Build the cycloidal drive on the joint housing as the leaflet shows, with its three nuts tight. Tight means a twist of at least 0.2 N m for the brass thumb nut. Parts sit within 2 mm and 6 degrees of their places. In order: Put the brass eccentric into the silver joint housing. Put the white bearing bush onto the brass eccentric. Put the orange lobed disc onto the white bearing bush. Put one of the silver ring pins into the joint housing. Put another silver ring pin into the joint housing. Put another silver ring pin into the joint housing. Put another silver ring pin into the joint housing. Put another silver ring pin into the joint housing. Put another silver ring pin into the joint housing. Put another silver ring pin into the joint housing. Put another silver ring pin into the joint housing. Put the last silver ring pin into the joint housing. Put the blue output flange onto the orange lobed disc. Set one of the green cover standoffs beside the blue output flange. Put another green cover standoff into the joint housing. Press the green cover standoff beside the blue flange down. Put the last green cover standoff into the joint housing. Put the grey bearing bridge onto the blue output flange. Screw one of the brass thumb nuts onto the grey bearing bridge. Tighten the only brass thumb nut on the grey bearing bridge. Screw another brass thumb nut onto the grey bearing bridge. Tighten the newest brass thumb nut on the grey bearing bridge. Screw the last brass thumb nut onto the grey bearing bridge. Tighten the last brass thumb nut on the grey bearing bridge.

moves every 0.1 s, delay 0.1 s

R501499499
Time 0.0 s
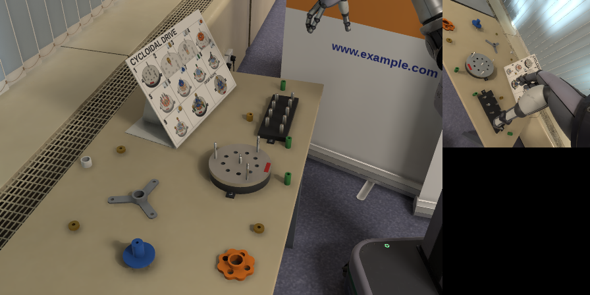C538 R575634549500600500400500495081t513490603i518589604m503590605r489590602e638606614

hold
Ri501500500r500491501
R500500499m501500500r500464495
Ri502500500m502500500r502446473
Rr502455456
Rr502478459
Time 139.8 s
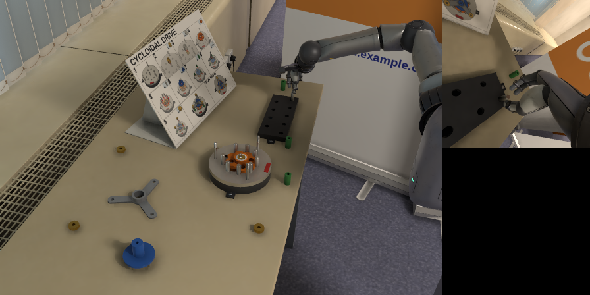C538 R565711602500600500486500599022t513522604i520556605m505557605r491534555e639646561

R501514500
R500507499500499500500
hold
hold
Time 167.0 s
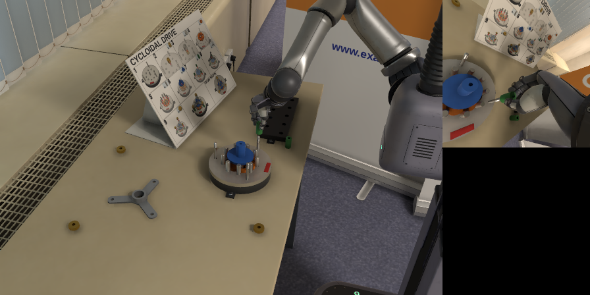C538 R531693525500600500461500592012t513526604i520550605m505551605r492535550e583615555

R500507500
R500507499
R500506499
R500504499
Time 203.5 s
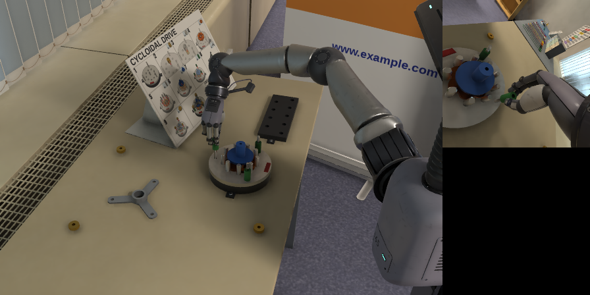C538 R501701517500600500471500404011t512526604i520549605m506550605r492535550e567639507

R501515499
R501518499
R501517499
R500514499
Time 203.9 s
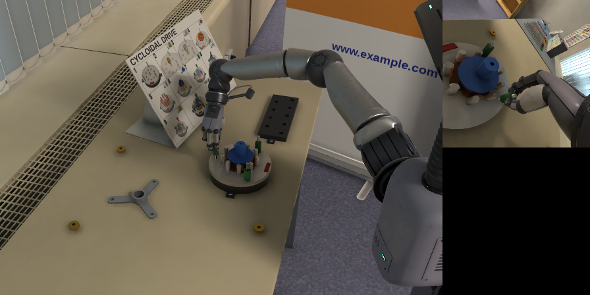C538 R501708518500600500471500404011t512526604i520549605m506550605r492535550e566641507

R500509499
Rt500505499i500498500m500497499
R501500498t500502500i500499500m500499500
R501498499t500499500i500501500m500501500
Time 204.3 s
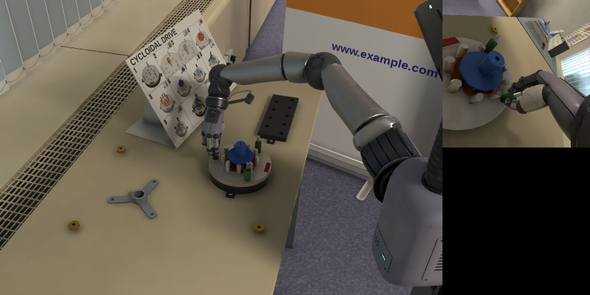C538 R501709517500600500471500404012t512526605i520549606m506550605r492535550e566642507

Rt500498500i500502500m500502500
R500497499t500497500i500504500m500504500
R500489498t500496500i500505500m500505500
R501480498t500496500i500507500m500506500r500499502
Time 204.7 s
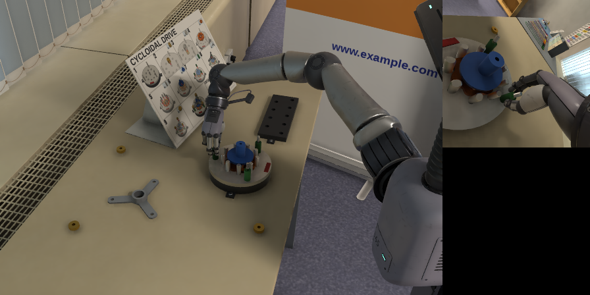C538 R501708517500600500471500404018t512523605i520553606m506554605r492535550e566642507

R500473498r500499504
R498472498500501500500r500499504
R492480494500505500500r500500503
R483489488500510500500t500497500i500503500m500503500r500500502
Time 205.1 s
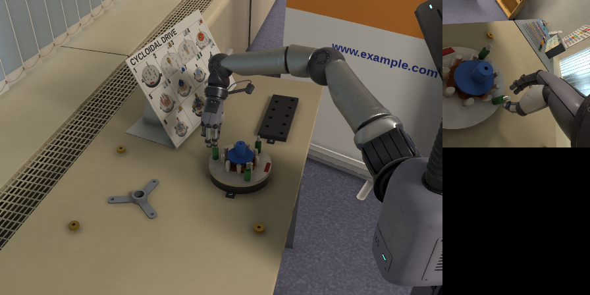C538 R500700517500600500469500405025t512520605i520558606m506558605r492534554e567638507

R473500481500516500500t500489500i500511500m500511500
R464507476500521500500t500487500i500513500m500513500
R456514471500527500500
R450517467500531500500
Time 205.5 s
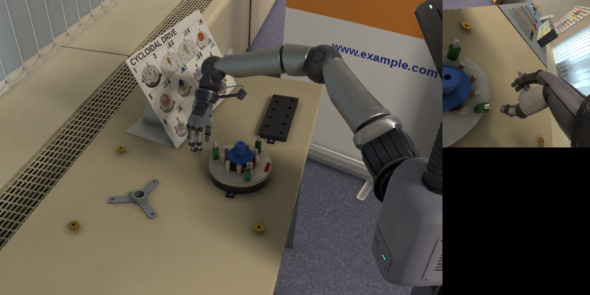C538 R488701509500600500447500415048t512509605i520570606m506570605r492534555e563636504

R446519464500533500500
R444520463500533501500
R446520464500533501500
R449518466500531501500
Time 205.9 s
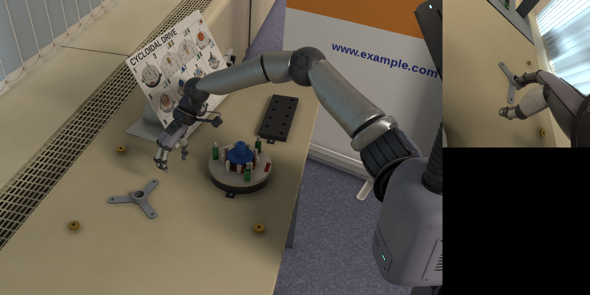C538 R468708497501600500418501443052t512507605i520571606m506572605r492534555e551634496

R455516470500528501500
R462513474500523501500
R470511480500518501500
R478508485501514501500
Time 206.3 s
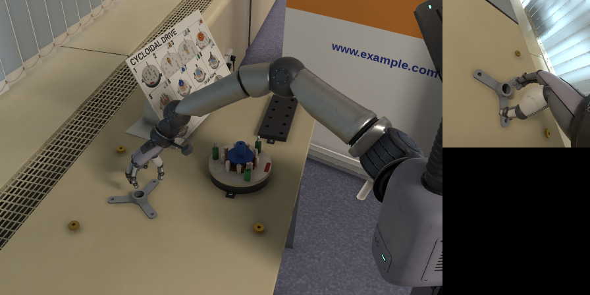C538 R454714488501600499405501470052t512507605i520571606m506572605r492534555e539635484

R487504491
R495501495500504501500
R500499498500501501500
hold
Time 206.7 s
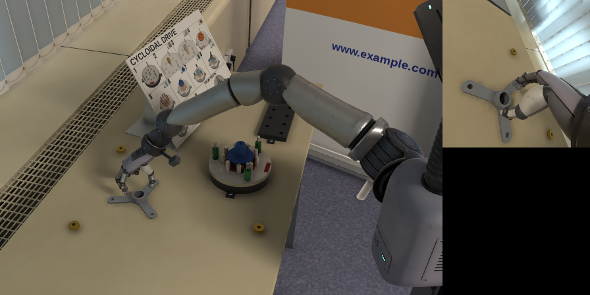C538 R450715485501600500403500477052t512507605i520571606m506572605r492534555e536636481

hold
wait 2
R501498500
hold
hold
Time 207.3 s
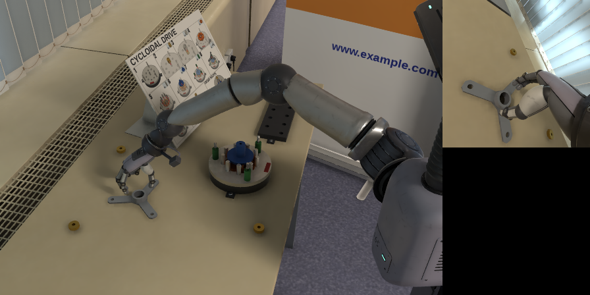C538 R450715486500600500403500477052t512507605i520571606m506572605r492534555e537636481

hold
R500506499
R500513499t501504500i500497500m500496500
R500518499i500499500m500498500
R501517500t501509500i499497500m499496500r500500499
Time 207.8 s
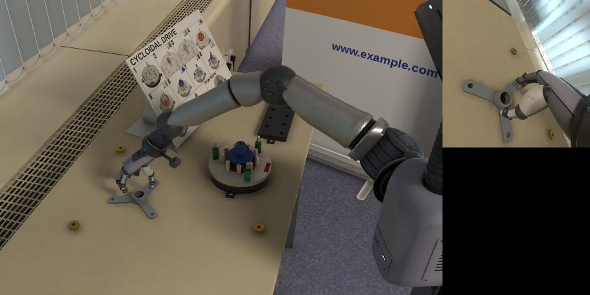C538 R450718486500600500403500477049t512508605i520570606m506570605r492534555e536639481

R501512499t500501500i500499500m500499500r500500501
Rt500504500i500497500m500497500r500500499
R501501499m500497500r500500501
Rt500504500i500495500m500495500
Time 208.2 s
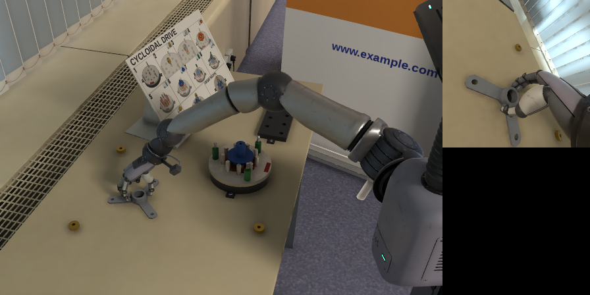C538 R450722486500600500403500477041t513514605i520568606m505567605r492534555e535641481

Rt500504500i500495500m500495500
Rt500504500i500495500m500495500
Rt500504500i500494500m500495500
Rt500499500i500494500m500499500
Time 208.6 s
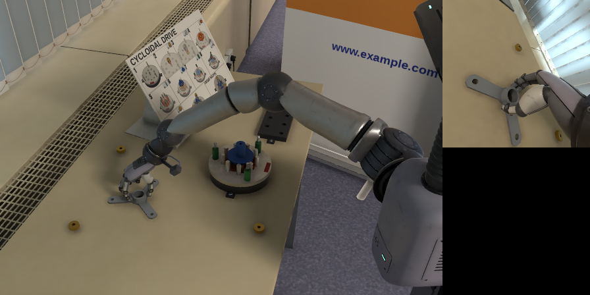C538 R450722486500600500403500477034t513516605i520563606m505563606r492534556e535641481

Ri500494500
Rt500505499i500498499m500497499
Rt500512498i499498499m500495498r500500498
R501497499t501510498i499499499m500496499
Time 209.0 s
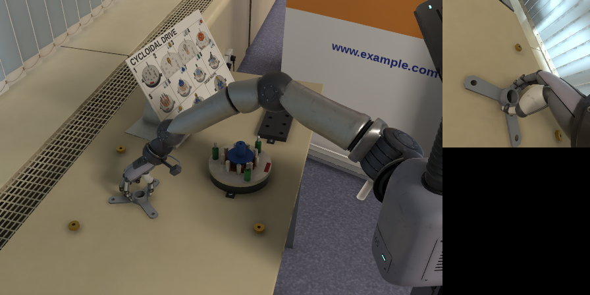C538 R450722486500600500403500477033t513515605i520560606m505561605r492534556e535641481

R502488499t501507499r500500497
R504477499500499500500t501507499i500497499
R513466499500495500500t500508499i500496499m500496499r500500498
R525460499500490500500r500500498
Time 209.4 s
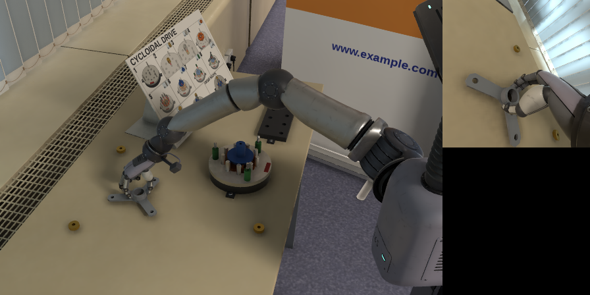C538 R451718486500600500403500476031t513517604i520561605m505561605r492534553e537636482

R543460500500483500500r500500498
R556462500500477500500t500510498i499495499m500495498r500500498
R567468500500472500500t501511498m500494498r500500498
R571473500500469500500t501512497i499494499r500500498
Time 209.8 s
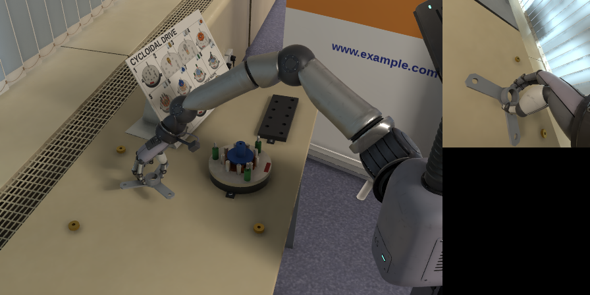C538 R466704486500600500410500456031t513517605i520560605m505561605r492534550e554624492

R572479502500466499500r500501498
R570483505500465499500
R566488509500464498500e539495512
R560490512500464498500e520481494
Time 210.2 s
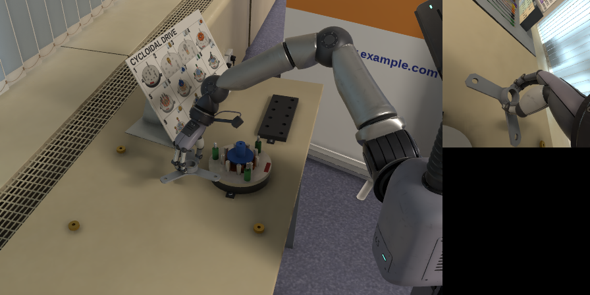C538 R491697488499600500435499424030t513518604i520560605m505561605r492535548e573623502

R551490517500463499500t501511498r500501499e505477487
R542490521500464500500e498484489
R534491526500464499500e490492491
R529492529500464499500e482496490
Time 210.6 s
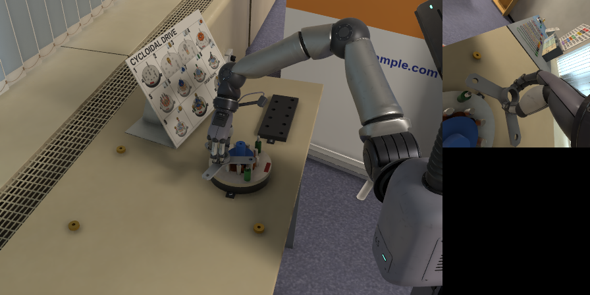C538 R510693495499600500479500402030t513518604i520560605m505561605r492536547e575617498

R522492531500465499500e476499490
R516492531500467499500e476504493
R511495528500471499500
R508498525500475499500
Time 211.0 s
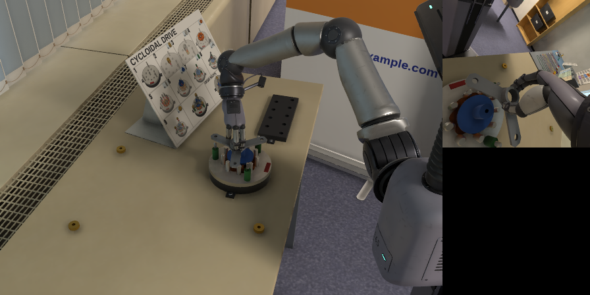C538 R516691505500600500516500401030t513518604i520560605m505561605r492536547e567617496

R505504519501481500500
R504508514501487500500
R502507507501493500500
hold
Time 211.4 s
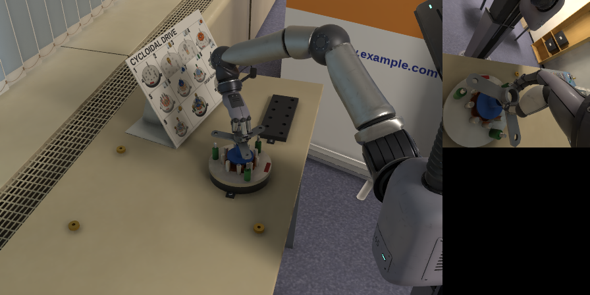C538 R518693512500600500537500407030t513518604i520560605m505561605r492536547e564622497

hold
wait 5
R500499498
hold
hold
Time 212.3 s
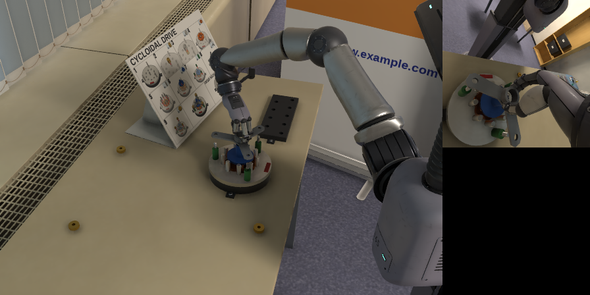C538 R518693513500600500539500408030t513518604i520560605m505561605r492536547e564622497

hold
R499503501494498499500
R499506503488497498500
R499508504489498499500
R500507502
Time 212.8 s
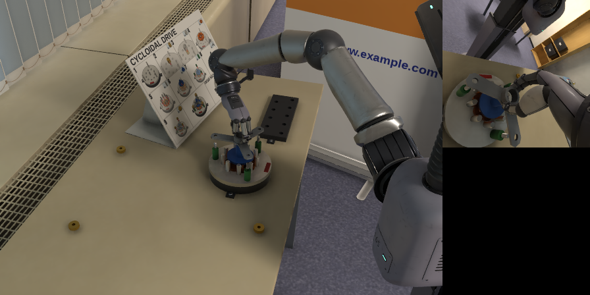C538 R517695513502599490541490409030t513518604i520560605m505561605r492536547e561628499

R501504498
R502502495
hold
R501500497501500500500
